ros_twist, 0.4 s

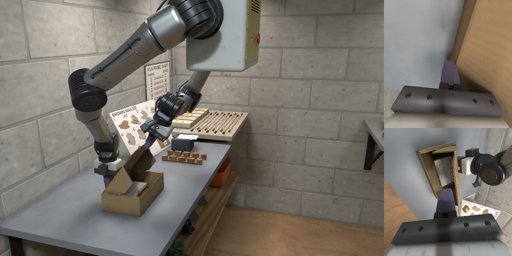R 268 49 261, 52 1 -86, 86 4 52, 0. L 443 57 79, 3 0 -100, -100 -4 -3, 0. Base. Camera -247 1085 639, 31 -91 -27, -95 -32 -1

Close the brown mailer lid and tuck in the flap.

right_twist: {linear: {x: 0.002, y: 0.001, z: 0.001}, angular: {x: -0.01, y: 0.00, z: 0.01}}
right_gripper: {position: 0.000}
left_twist: {linear: {x: 0.000, y: 0.000, z: 0.000}, angular: {x: 0.00, y: 0.00, z: 0.00}}
left_gripper: {position: 0.000}
cmd_vel: {linear: {x: 0.000, y: 0.000}, angular: {z: 0.000}}
